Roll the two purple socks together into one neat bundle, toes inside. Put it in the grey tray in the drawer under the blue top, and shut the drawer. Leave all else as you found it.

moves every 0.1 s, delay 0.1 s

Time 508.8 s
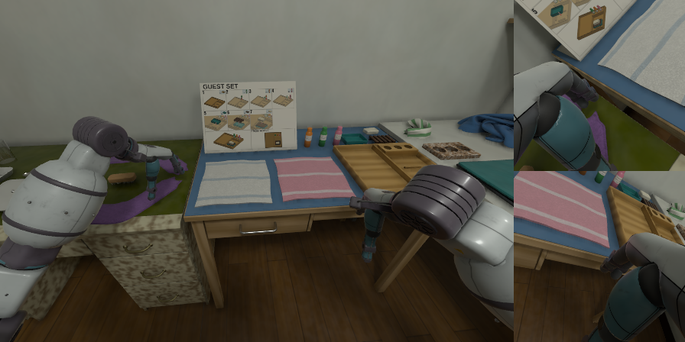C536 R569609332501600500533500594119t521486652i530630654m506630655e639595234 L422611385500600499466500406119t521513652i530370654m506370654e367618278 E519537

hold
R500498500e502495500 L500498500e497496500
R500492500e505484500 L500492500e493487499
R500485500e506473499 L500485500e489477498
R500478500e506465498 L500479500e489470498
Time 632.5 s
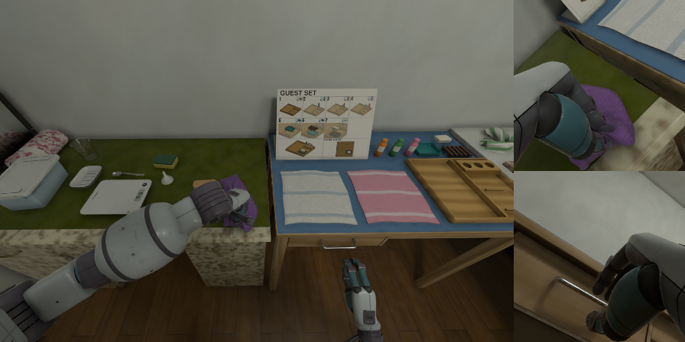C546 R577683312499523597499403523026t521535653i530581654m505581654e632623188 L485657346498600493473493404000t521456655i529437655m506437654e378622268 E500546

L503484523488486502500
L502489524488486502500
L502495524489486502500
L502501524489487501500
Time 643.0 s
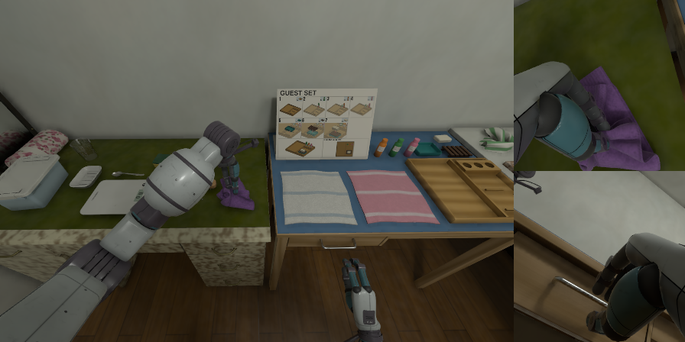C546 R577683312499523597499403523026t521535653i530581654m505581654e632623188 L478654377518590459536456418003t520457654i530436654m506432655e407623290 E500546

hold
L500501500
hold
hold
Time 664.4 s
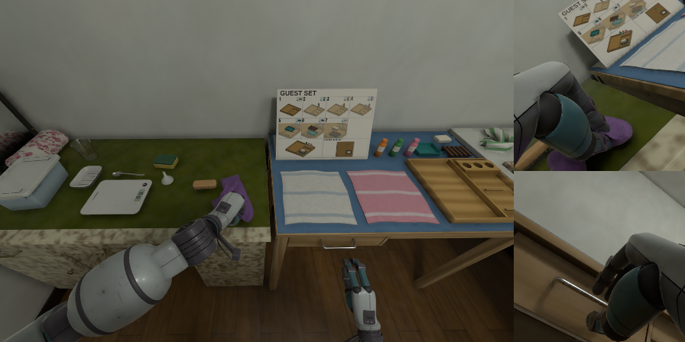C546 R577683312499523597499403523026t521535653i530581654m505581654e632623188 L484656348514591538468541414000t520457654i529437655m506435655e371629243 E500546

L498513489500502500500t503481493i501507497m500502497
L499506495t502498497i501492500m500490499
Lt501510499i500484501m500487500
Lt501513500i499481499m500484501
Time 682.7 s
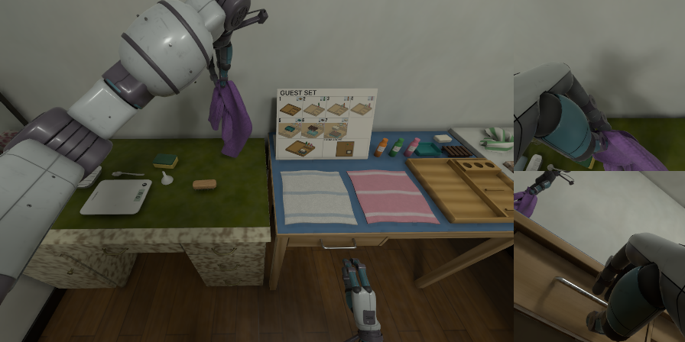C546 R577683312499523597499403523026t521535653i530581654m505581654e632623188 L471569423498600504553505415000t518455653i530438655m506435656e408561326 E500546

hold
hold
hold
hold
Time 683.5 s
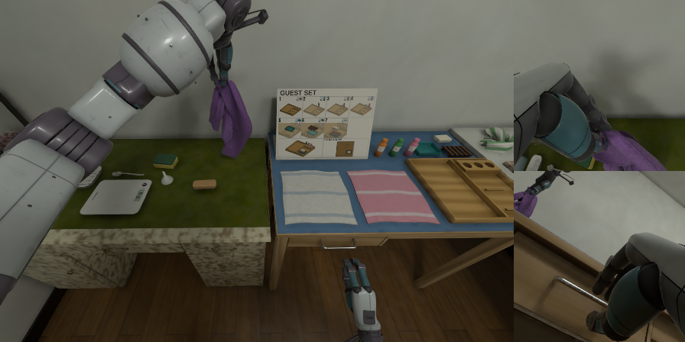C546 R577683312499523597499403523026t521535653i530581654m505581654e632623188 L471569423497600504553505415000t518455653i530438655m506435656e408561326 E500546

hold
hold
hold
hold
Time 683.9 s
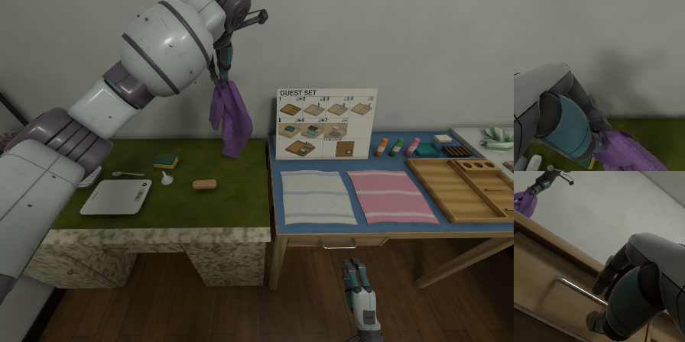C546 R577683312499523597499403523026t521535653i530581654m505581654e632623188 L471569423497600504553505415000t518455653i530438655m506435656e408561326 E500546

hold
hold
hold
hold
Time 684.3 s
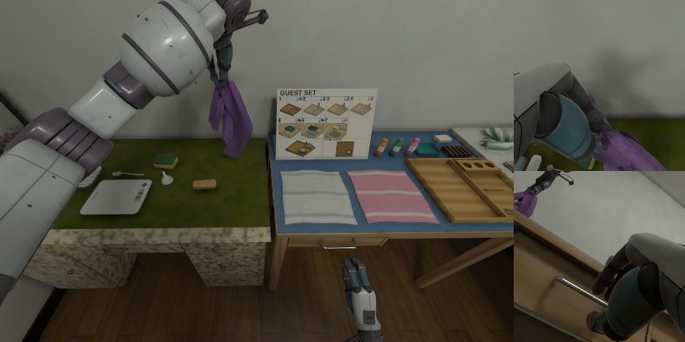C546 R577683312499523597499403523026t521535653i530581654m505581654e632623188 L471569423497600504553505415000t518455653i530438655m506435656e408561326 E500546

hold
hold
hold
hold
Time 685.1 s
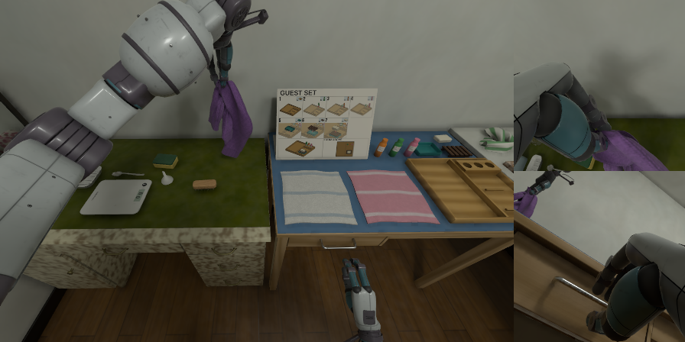C546 R577683312499523597499403523026t521535653i530581654m505581654e632623188 L471569423497600504553505415000t518455653i530438655m506435656e408561326 E500546

hold
hold
hold
hold
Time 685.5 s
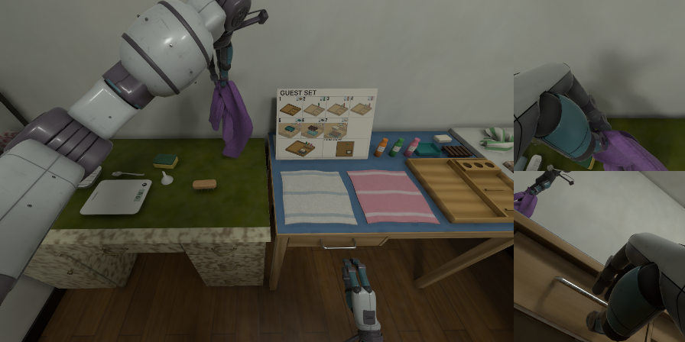C546 R577683312499523597499403523026t521535653i530581654m505581654e632623188 L471569423497600504553505415000t518455653i530438655m506435656e408561326 E500546

hold
hold
hold
hold
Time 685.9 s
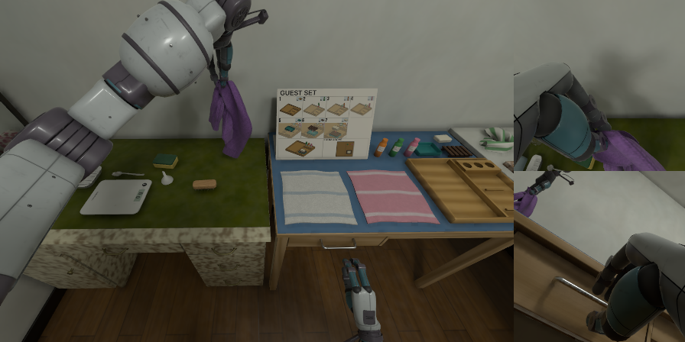C546 R577683312499523597499403523026t521535653i530581654m505581654e632623188 L471569423497600504553505415000t518455653i530438655m506435656e408561326 E500546

hold
hold
hold
hold
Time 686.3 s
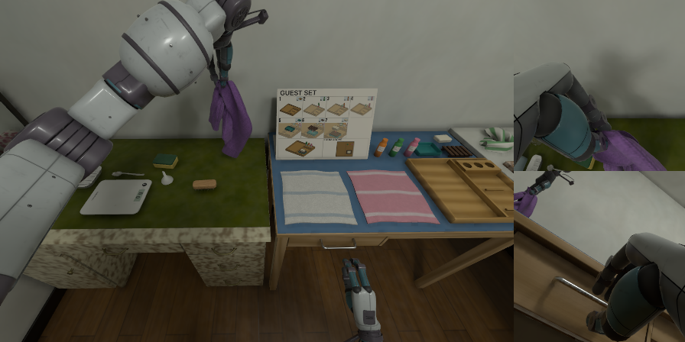C546 R577683312499523597499403523026t521535653i530581654m505581654e632623188 L471569423497600504553505415000t518455653i530438655m506435656e408561326 E500546

hold
hold
hold
hold
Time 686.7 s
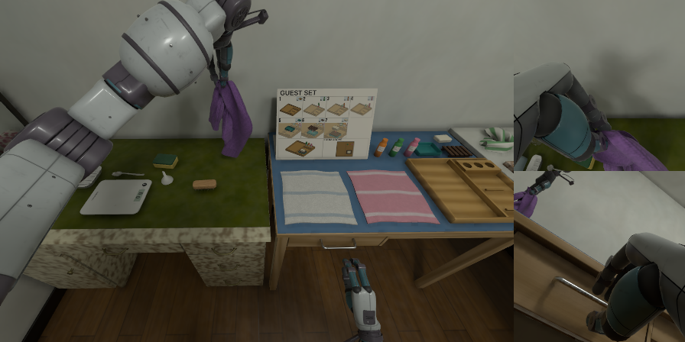C546 R577683312499523597499403523026t521535653i530581654m505581654e632623188 L471569423497600504553505415000t518455653i530438655m506435656e408561326 E500546

hold
hold
L500502499
L499510496500499500500
L498520493
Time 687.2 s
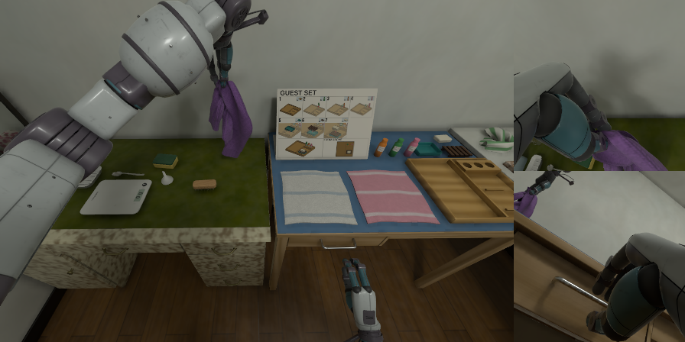C546 R577683312499523597499403523026t521535653i530581654m505581654e632623188 L471569423497600504553505415000t518455653i530438655m506435656e408561326 E500546

L498526491
L499527489
L501528484501500501500e489517491
L503529478e487518489
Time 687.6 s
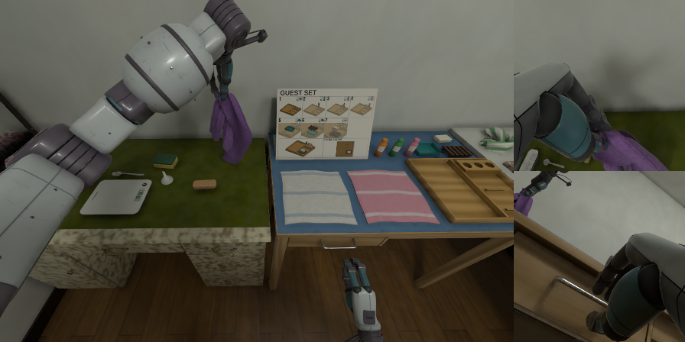C546 R577683312499523597499403523026t521535653i530581654m505581654e632623188 L471579419497600505554505416000t518455653i530438655m506435656e405568324 E500546

L505528474501501501500
L506528472
L507528472501501501500
L506529472
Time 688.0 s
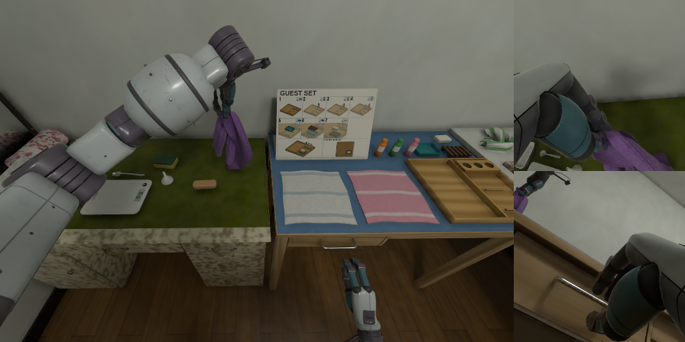C546 R577684312499523597499403523026t521535653i530581654m505581654e632623188 L472591409496600507553508416000t518455653i530438655m506435656e400576319 E500546

L506529471e490518488
L506528471500500501500
L506527472501501501500
L506528472
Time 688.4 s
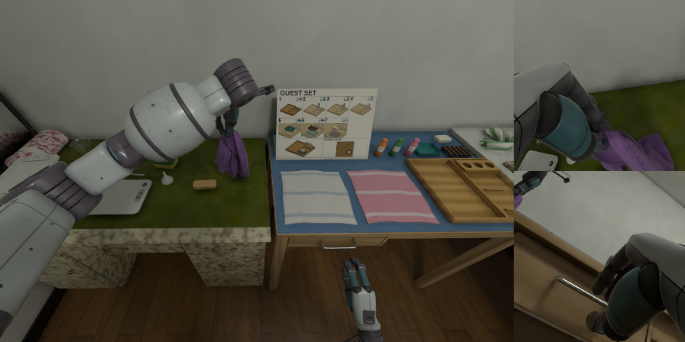C546 R577683312499523597499403523026t521535653i530581654m505581654e632623188 L475602397495600508552510415000t518455653i530438655m506435656e396584314 E500546

L506528472501501501500
L507528472e494516488
L507529472501500501500e494515488
L506528472501500501500
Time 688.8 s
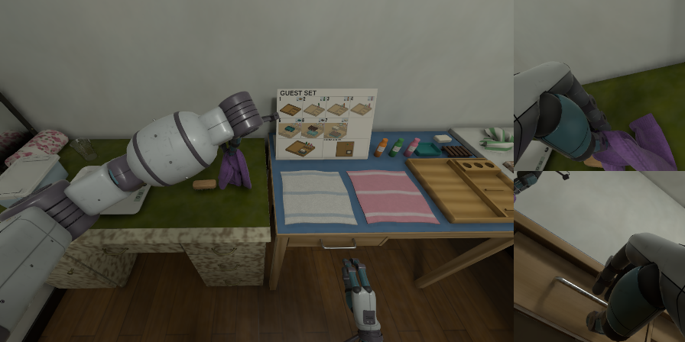C546 R577683312499523597499403523026t521535653i530581654m505581654e632623188 L477614386494599510551512415000t518455653i530438655m506435656e394592309 E500546

L506529471501501501500
L506527471501501501500
L506527470502501502500
L507526469504502502500e495514487
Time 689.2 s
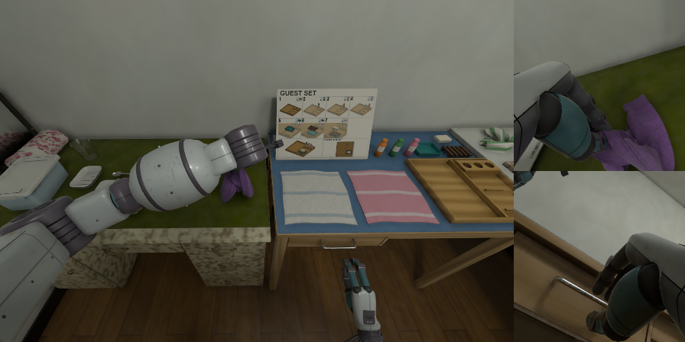C546 R577684312499523597499403523026t521535653i530581654m505581654e632623188 L479625374493599513550515415000t518455653i530438655m506435656e392599303 E500546

L507526469505503503500e495512488
L507526469505503503500e496513488
L507526469504502503500e498514487
L507526469504502502500e499514487
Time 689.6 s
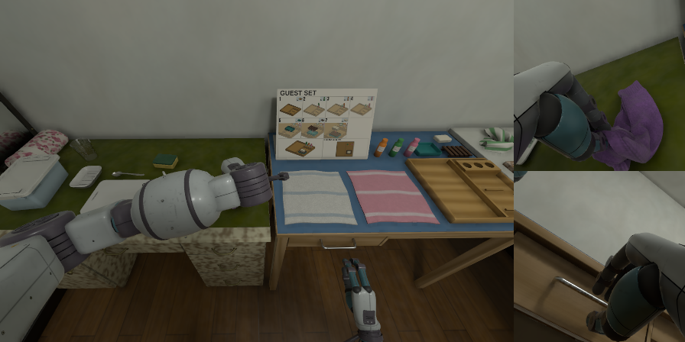C546 R577683312499523597499403523026t521535653i530581654m505581654e632623188 L482635361489597520546523414000t518455653i530438655m506435656e390604298 E500546

L507525469504502502500e499514487
L506527468504502503500e500515487
L507525468505503503500e501514488
L507526469505503503500e502514488
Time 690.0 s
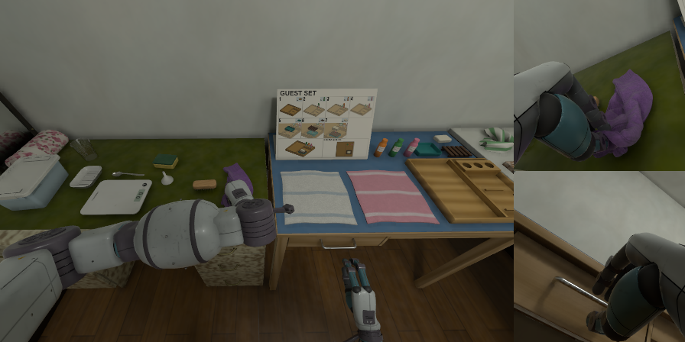C546 R577684312499523597499403523026t521535653i530581654m505581654e632623188 L484646349487595527543530415000t518455653i530438655m506435656e389610293 E500546

L507526469505503503500e503514489
L507524470505502503500e504514489
L506520473506502503500e504512490
L504515476506502503500e504513489
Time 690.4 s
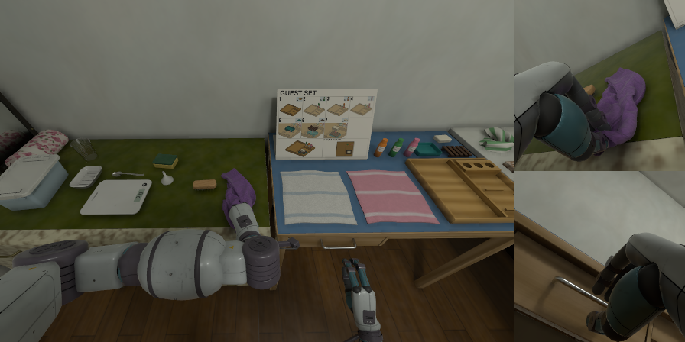C546 R577684312499523597499403523026t521535653i530581654m505581654e632623188 L487656337484592535538538416000t518455653i530438655m506435656e390616288 E500546

L504513478506502502500e503517483
L504512480505502502500e503520480
L503507487e502513486
L501503495502501501500
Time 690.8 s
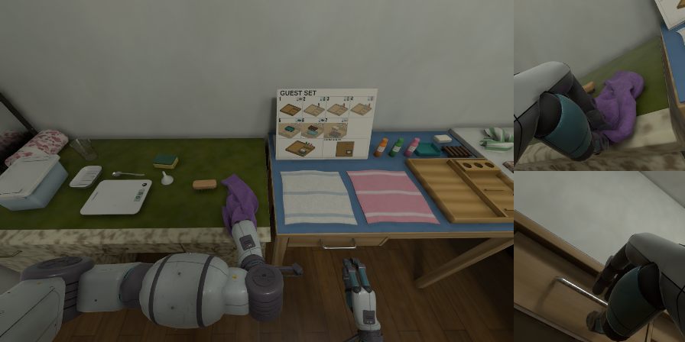C546 R577683312499523597499403523026t521535653i530581654m505581654e632623188 L489660329482589542535546418000t518455653i530438655m506435656e392622282 E500546

hold
hold
hold
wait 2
L498482508496504499500e491499493
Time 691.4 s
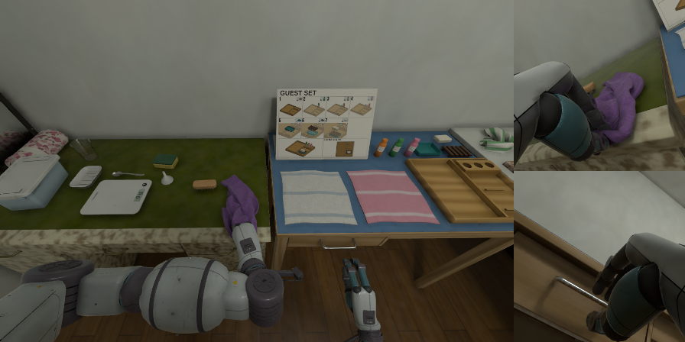C546 R577683312499523597499403523026t521535653i530581654m505581654e632623188 L489661328482588544534547419000t518455653i530438655m506435656e392624281 E500546

L496464516492508498500e483490497
L494452521490510497500e478479507
L495453521490511497500e479472515
L495454521490511497500e479470516
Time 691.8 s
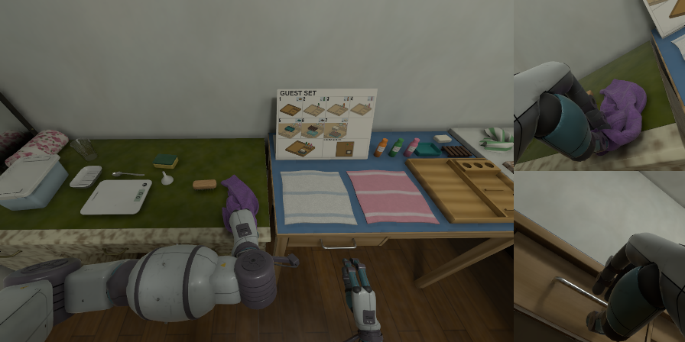C546 R577683312499523597499403523026t521535653i530581654m505581654e632623188 L488649333487592537527539412000t518455653i530438655m506435656e387620281 E500546

L494454521490512497500e479468515
L492453522491513498500m501510494e476464513
L490453524492515499500e474461511
L488453526493517500500e471457509
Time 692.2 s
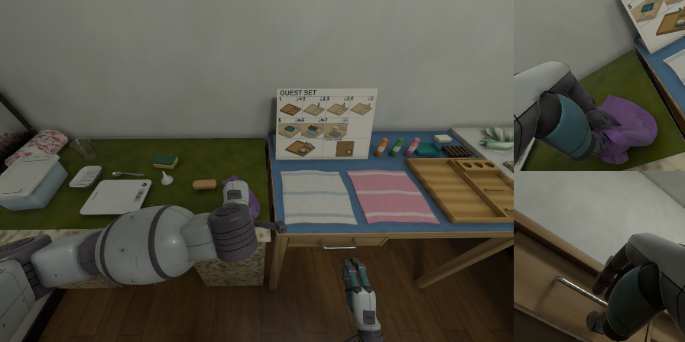C546 R577683312499523597499403523026t521535653i530581654m505581654e632623188 L486631341495597525513525404000t518455653i530438655m506435656e378607287 E500546

L486455527493519500500
L485455528494520500500
L485456528494520500500
L484457528494519500500
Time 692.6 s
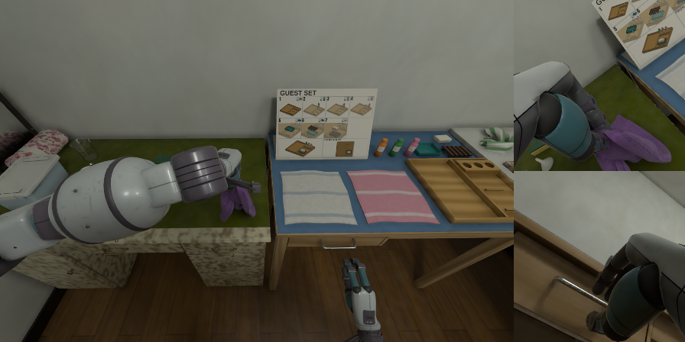C546 R577683312499523597499403523026t521535653i530581654m505581654e632623188 L481613351500599516488516402000t519455653i530437655m506436655e367590290 E500546

L482461527494519500500
L474478521495518500500e475471487
L466498513496517499500
L462517504497514499500
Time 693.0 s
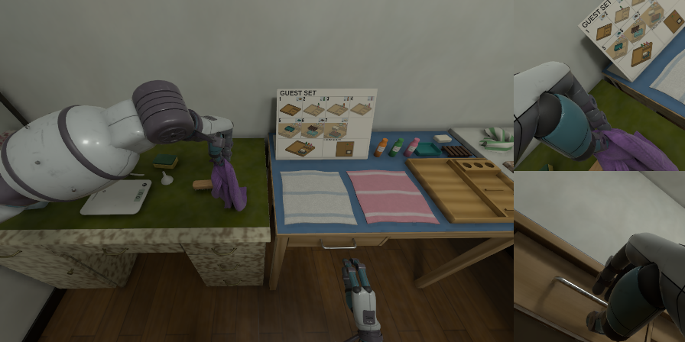C546 R577684312499523597499403523026t521535653i530581654m505581654e632623188 L474598361502600508462508408000t519455654i530437655m506436655e359576289 E500546

L461529498499511499500
L462535496500509499500
L463535495500509500500
L464534495500509500500
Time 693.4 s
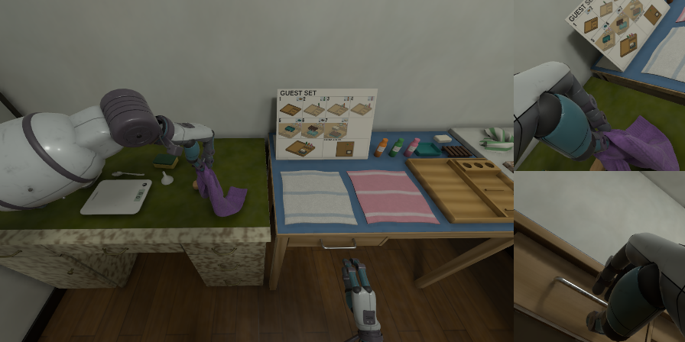C546 R577683312499523597499403523026t521535653i530581654m505581654e632623188 L459607361504600506447507416000t519455654i530437655m506436655e347574274 E500546

L464534495500508500500
L464534495500507499500
L466533494500506499500e485489472
L468533495500504499500
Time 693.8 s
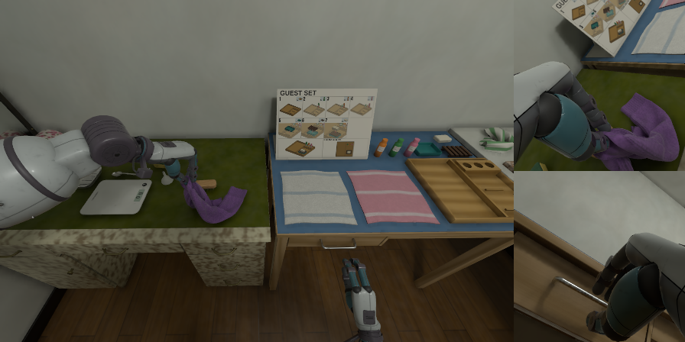C546 R577683312499523597499403523026t521535653i530581654m505581654e632623188 L444621360504600506437507422000t519455654i530437655m506436655e339571260 E500546

L470531495500503499500
L472531494501501499500
L472531494501500499500
L472531494501500499500
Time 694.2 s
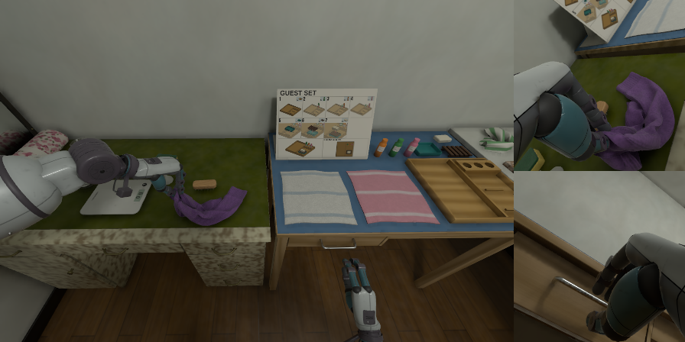C546 R577683312499523597499403523026t521535653i530581654m505581654e632623188 L432634357506600506434508425000t519455654i530437655m506436655e335568251 E500546

L472531495502500499500
L473531494502500499500
L473531494501500498500
L472531494501500498500
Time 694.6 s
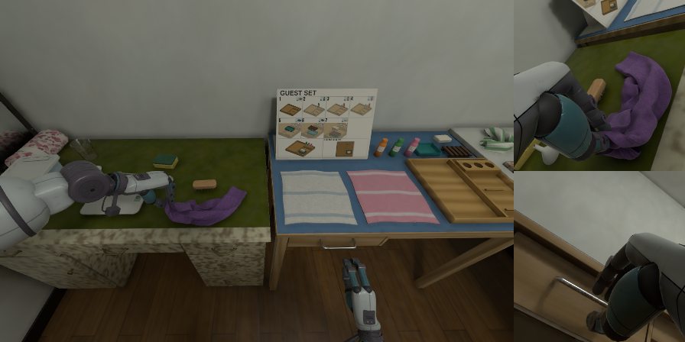C546 R577683312499523597499403523026t521535653i530581654m505581654e632623188 L421647355507599508434511425000t519455654i530437655m506436655e332566244 E500546

L473529495502500499500i498519492
L483519496t504483493i499509496m500501497
L494507499t502503498i499488500m500487499
Lt501518500i498477500m500475501
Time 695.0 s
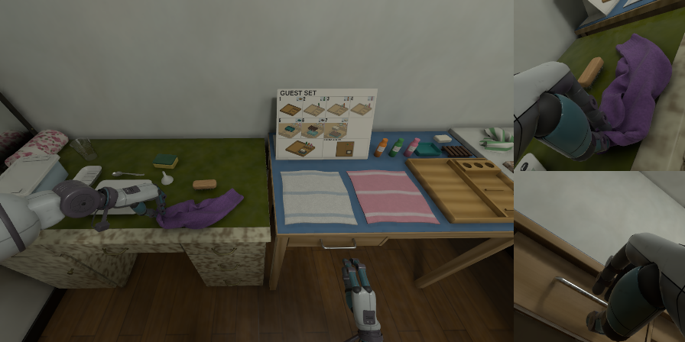C546 R577683312499523597499403523026t521535653i530581654m505581654e632623188 L411657353509599510435514426000t520455654i532438655m506436654e331566240 E500546

Lt502521501i499474500m500478501
Lt501518501i499479499m500484500
Lt500507500i500491500m500494500
Lt500501500i500498500m500498500
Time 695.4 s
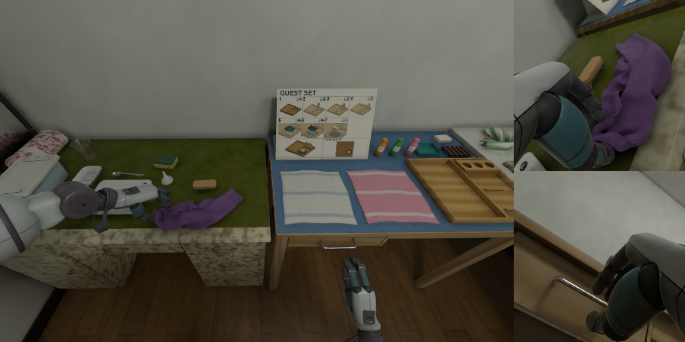C546 R577683312499523597499403523026t521535653i530581654m505581654e632623188 L411658353509599510434514426041t521473653i530412655m506411654e331566240 E500546

L500500500
hold
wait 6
L500497500
L500482500
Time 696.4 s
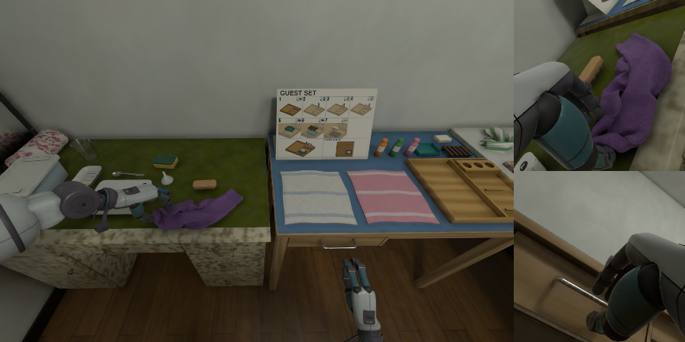C546 R577683312499523597499403523026t521535653i530581654m505581654e632623188 L411658353509599510434514426045t521474653i530410655m506409655e331566240 E500546

L502464500
L508455502499499500500
L517458503499497500500
L528467507499496501500e503500513
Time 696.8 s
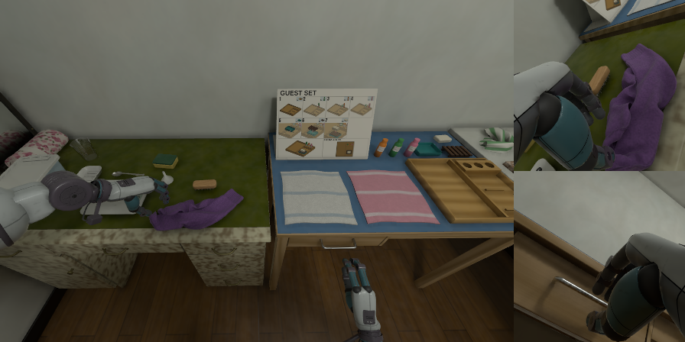C546 R577683312499523597499403523026t521535653i530581654m505581654e632623188 L412646354509599510435513425045t521474653i530410655m506409654e330562239 E500546

L537476509498495501500
L542481511498494501500
L543483510498493501500
L543482510499493502500
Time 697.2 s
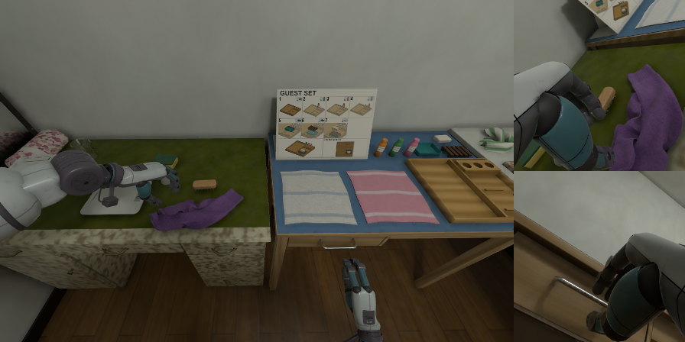C546 R577684312499523597499403523026t521535653i530581654m505581654e632623188 L425635357507599508440511421045t521474653i530410655m506409654e332565246 E500546

L544483510499493502500
L544483511499493501500e520521536
L541485509498494501500
L526490506499496501500
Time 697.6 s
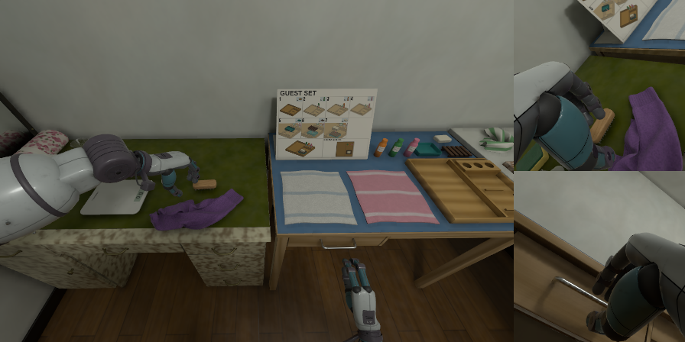C546 R577684312499523597499403523026t521535653i530581654m505581654e632623188 L443628361505600507448508415045t521474653i530410655m506409654e340574259 E500546

L510496502
hold
hold
L500500500
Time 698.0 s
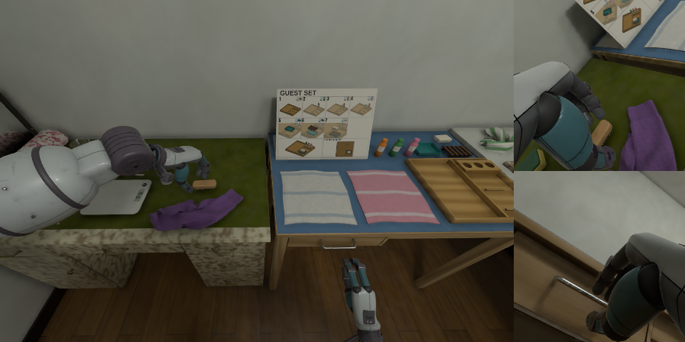C546 R577683312499523597499403523026t521535653i530581654m505581654e632623188 L450625362503600506451507413045t521474653i530410655m506409654e343577265 E500546

L507507504500502500500m500501500
L518518509499506501500
L527528513498508501500
L530530515499509501500
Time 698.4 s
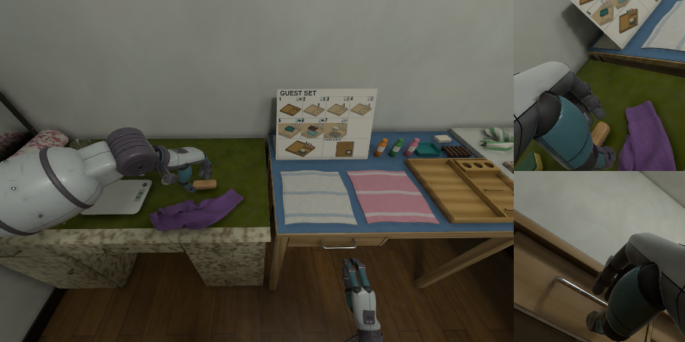C546 R577683312499523597499403523026t521535653i530581654m505581654e632623188 L453628364503600505448506415044t521474653i530410655m506410654e346580268 E500546

L530531515499509501500
L530530514499509501500
L530531514499509501500e525515523
L529531514499509501500
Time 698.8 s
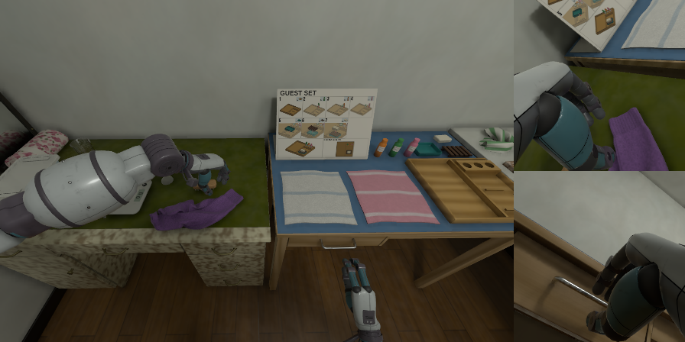C546 R577683312499523597499403523026t521535653i530581654m505581654e632623188 L465641369502600502438503422044t521474653i530410655m506410654e356588277 E500546

L524530512500507501500
L516529507500504500500
L507526504500502500500
L502525501
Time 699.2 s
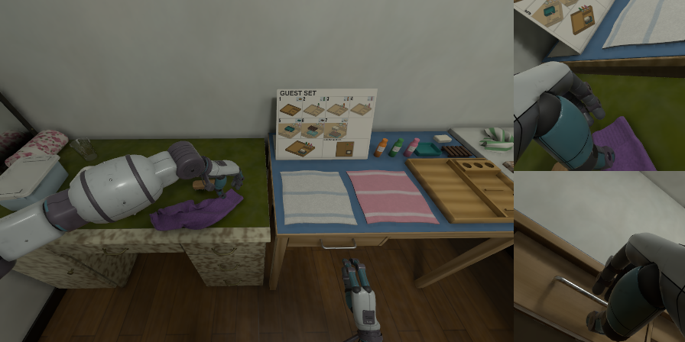C546 R577684312499524597499403524026t521535653i530581654m505581654e632623188 L475653374501600501430501428044t521474653i530410655m506410654e365594284 E500546

L501519500
L500510499
L500502500
hold
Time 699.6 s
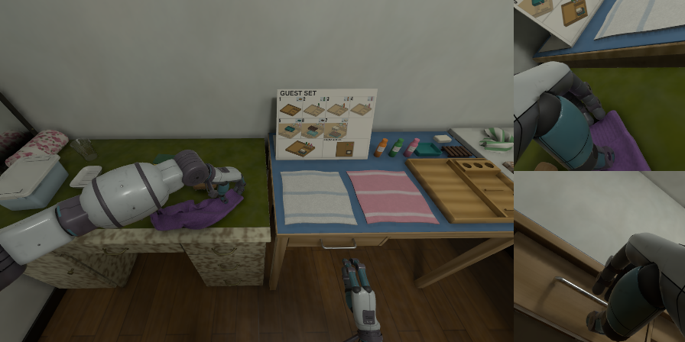C546 R577684312499523597499403523026t521535653i530581654m505581654e632623188 L475661374501600501430501429044t521474653i530410655m506410654e367597284 E500546

hold
L500501500
L500504500501500500500
L500506500
L500505500
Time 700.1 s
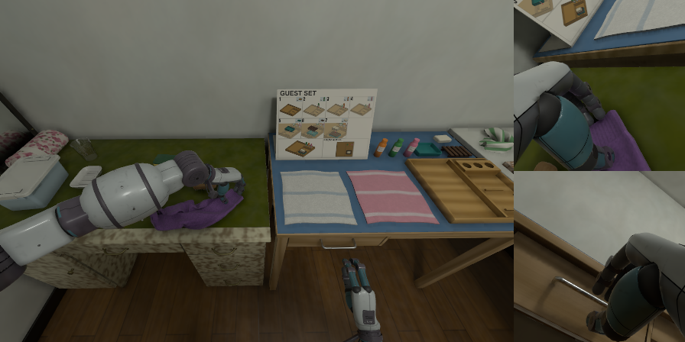C546 R577684312499523597499403523026t521535653i530581654m505581654e632623188 L475662374501600501430502429044t521474653i530410655m506410654e367598284 E500546

L500503500
L500504500
Lt500499500
L500503500
L499503499500500499500t500496500i500504500m500503500
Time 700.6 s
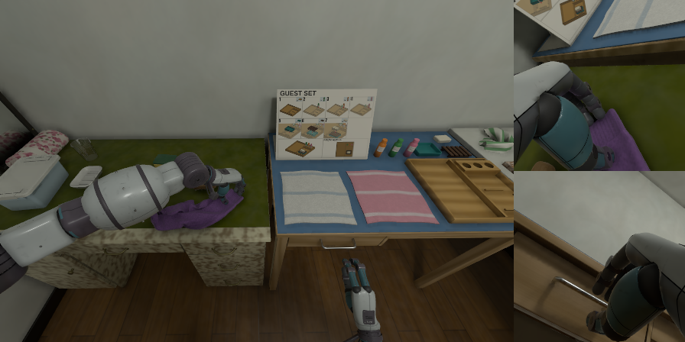C546 R577684312499523597499403523026t521535653i530581654m505581654e632623188 L475662374501600502430502429044t521474653i530410655m506410654e367598284 E500546

L498503499t500495500i500505500m500505500
L497503498i500506500m500505500
L498503498t500495500i500506500m500505500
L498503497t500495500i500506500m500505500
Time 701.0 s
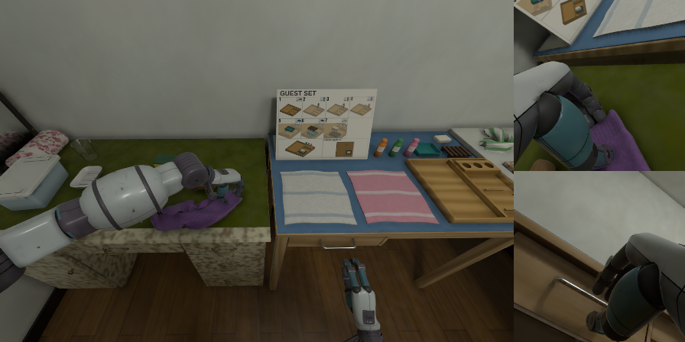C546 R577684312499523597499403523026t521535653i530581654m505581654e632623188 L475662374501600501430502429035t521471653i530415655m506415654e367598283 E500546

L498503497i500506500m500505500
L497503498t500495500i500506500m500505500
L497503498t501495500i500506500m500505500
L497503498i500506500m500505500
